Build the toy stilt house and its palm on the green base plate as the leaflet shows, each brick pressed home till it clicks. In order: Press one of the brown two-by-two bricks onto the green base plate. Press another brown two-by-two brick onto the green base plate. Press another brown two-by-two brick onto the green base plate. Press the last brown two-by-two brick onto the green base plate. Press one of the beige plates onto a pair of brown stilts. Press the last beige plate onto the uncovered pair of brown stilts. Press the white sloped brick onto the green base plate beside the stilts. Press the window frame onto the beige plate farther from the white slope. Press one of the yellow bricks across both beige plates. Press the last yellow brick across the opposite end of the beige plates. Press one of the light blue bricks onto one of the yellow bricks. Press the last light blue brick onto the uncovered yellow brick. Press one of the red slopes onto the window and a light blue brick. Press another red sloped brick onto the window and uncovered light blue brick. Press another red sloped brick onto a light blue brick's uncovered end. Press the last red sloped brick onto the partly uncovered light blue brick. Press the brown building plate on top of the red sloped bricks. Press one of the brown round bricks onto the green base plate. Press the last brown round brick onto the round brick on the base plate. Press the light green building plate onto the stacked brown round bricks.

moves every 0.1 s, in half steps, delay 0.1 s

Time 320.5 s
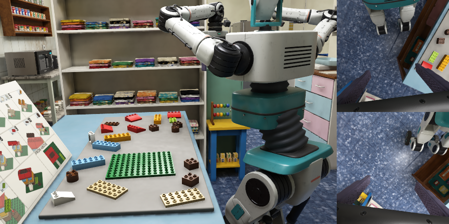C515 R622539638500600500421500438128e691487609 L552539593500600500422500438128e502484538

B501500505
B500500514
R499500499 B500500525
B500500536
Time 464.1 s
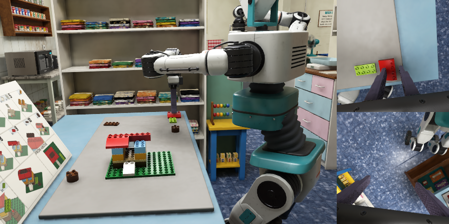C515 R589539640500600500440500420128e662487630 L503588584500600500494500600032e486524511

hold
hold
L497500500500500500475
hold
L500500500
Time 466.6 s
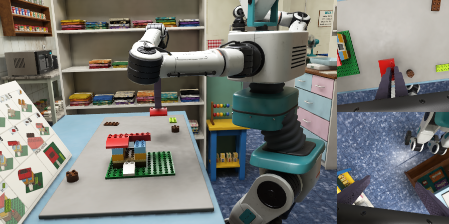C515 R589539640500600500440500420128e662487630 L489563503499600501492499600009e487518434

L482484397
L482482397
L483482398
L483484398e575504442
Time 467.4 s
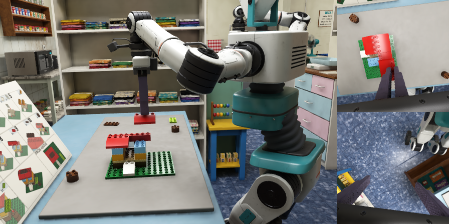C515 R589539640500600500440500420128e662487630 L481557458500600501491499600009e520519403

L490526442e559474480
L493526467e540478489
L496514487500498500500
hold
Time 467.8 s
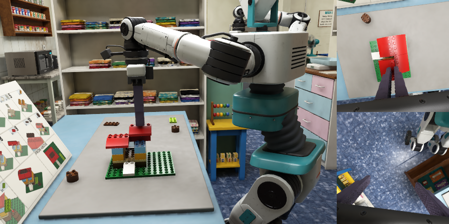C515 R589539640500600500440500420128e662487630 L480562447500600500491500600009e533513398

hold
L500500500
L500510500
L500530500500502500500
L499538501
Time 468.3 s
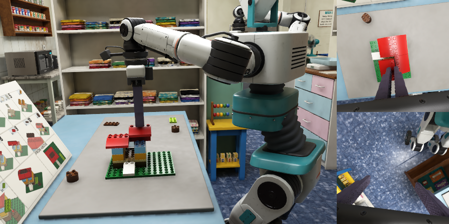C515 R589539640500600500440500420128e662487630 L479563447500600500490500599009e534513398

L499530501
L497518503
L494506506
hold
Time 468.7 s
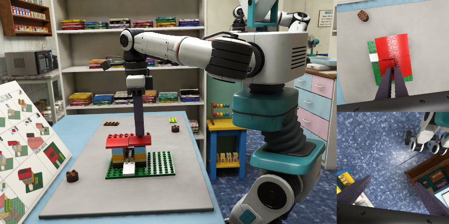C515 R589539640500600500440500420128e662487630 L479569447500600500491500600009e534512398

L496502501
L497502500
L499506499
L500506500
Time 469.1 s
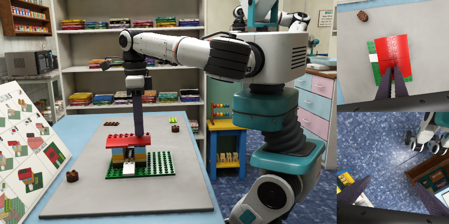C515 R589539640500600500440500420128e662487630 L479569448501600500491500600009e534512398

L500502500
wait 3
L500500500500502500540
L500500500500502500540
L500500500500500500540
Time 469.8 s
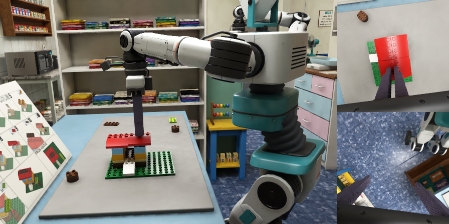C515 R589539640500600500440500420128e662487630 L479569448500600500491500600009e534512398

L500500500500500500540
L500500500500500500537
hold
hold
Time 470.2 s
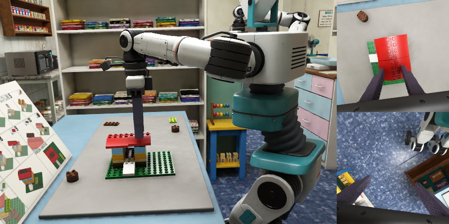C515 R589539640500600500440500420128e662487630 L479569448500600500491500600049e534512398

hold
hold
hold
L500500506
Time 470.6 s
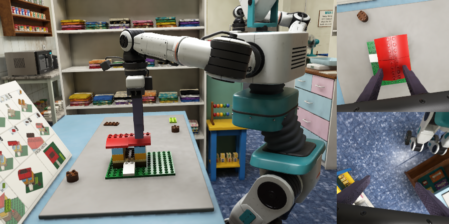C515 R589539640500600500440500420128e662487630 L479569448500600500491500600056e534512398

L497500517
L496502521
L497508511
L500518503
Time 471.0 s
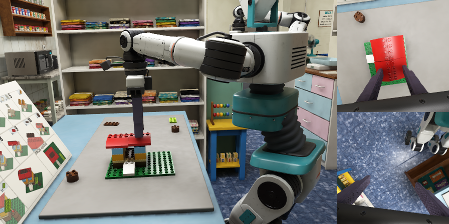C515 R589539640500600500440500420128e662487630 L478570451500600500491500600056e531513399

L501528499
L501532499
hold
L500518500
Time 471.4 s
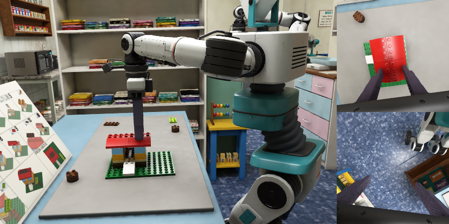C515 R589539640500600500440500420128e662487630 L478571451499600499491501600056e531512399

L500500500e503510497
L500492500
L500492500
hold
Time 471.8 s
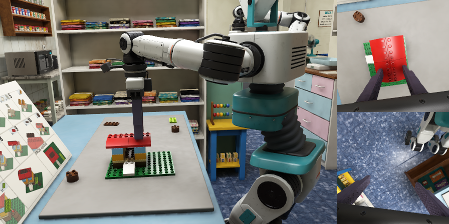C515 R589539640500600500440500420128e662487630 L478571451501600499491501600056e531513399

L500498500501500501500
hold
hold
L499476504500500500492
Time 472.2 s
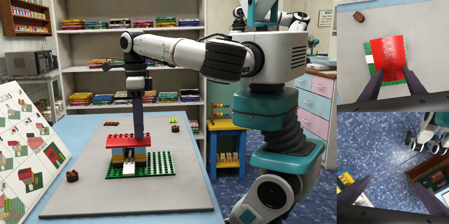C515 R589539640500600500440500420128e662487630 L478570451500600500491500600056e532513399

L494454514
L479458547500502500500
L466478579500504500500
L457496596499506499500
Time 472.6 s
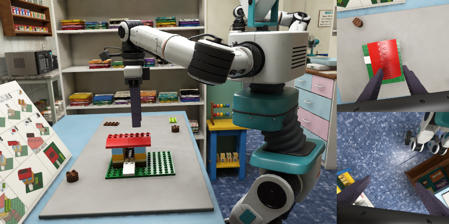C515 R589539640500600500440500420128e662487630 L475562457500600500492500600048e525514401

L456508600500506500500
L456514600501506501500
L456518600501506501500
L456520600501506501500
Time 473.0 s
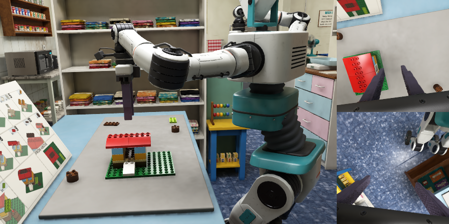C515 R589539640500600500440500420128e662487630 L466564479500600500496500600048e503518414

L455520599501506501500e431516586
L456520598500506503500
L456518598500506503500
L455520599
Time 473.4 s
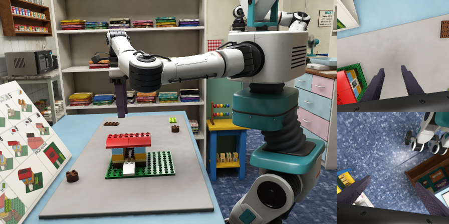C515 R589539640500600500440500420128e662487630 L456569501500600500501500600048e487523433

L455520599501504501500
L455520599501506501500
L455520599500506503500
L455522599501506504500
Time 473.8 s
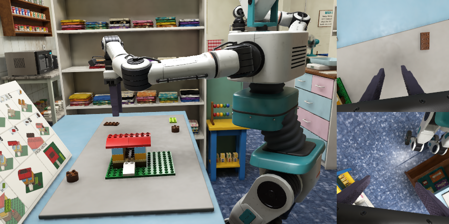C515 R589539640500600500440500420128e662487630 L447573523501600499504501600048e478526455

L453522598503506503500
L453524595501506501500
L456526592501506504500
L466530573501504504500
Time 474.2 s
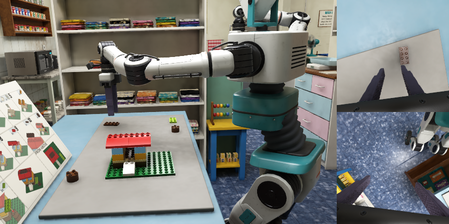C515 R589539640500600500440500420128e662487630 L438578544502600499509500600048e477525480

L473528549501504504500
L482518524
hold
hold
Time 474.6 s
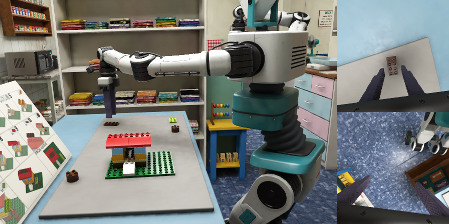C515 R589539640500600500440500420128e662487630 L433583553501600500511500599048e480525495

L499500499
L500506500
L499524499
L496544499
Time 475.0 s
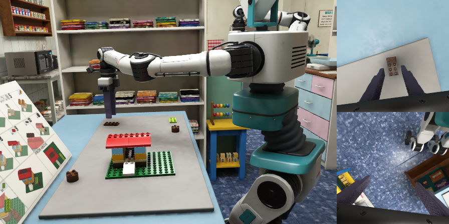C515 R589539640500600500440500420128e662487630 L433583553500600500511500599048e480525495

L496544499
L499534499
L500516500
L500506500
